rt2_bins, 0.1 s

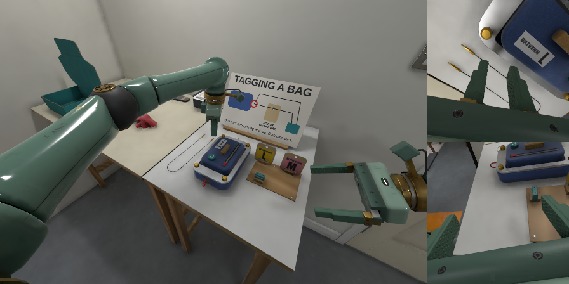R 499 -100 133, -3 91 -42, 100 4 0, 110. L 669 229 92, 0 2 -100, -96 -29 0, 26. Base. Head 23 39. Camera 206 34 448, 71 31 -63, 40 -92 0

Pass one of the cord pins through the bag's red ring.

0 128 128 128 128 128 128 0 131 132 126 127 127 162 201 128 128 128 128 128
